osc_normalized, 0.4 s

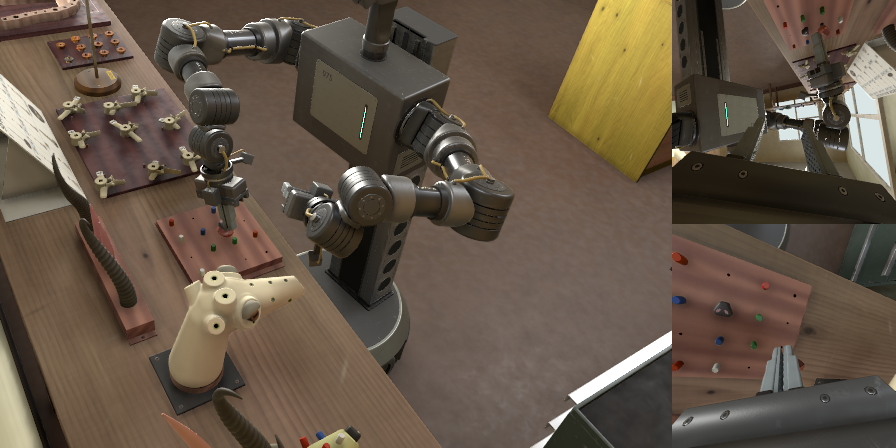R 514 55 125, -6 28 -96, -30 91 28, 3. L 484 237 338, -40 -82 -40, 77 -54 33, 51. Base. Camera 1165 901 1162, -56 -46 -68, -72 68 13

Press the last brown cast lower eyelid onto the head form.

[-0.036, 0.042, 0.454, 0.182, -0.340, 0.255, 1.00, 0.000, 0.000, 0.000, 0.000, 0.000, 0.000, 0.07, 0.000, 0.000, 0.000]
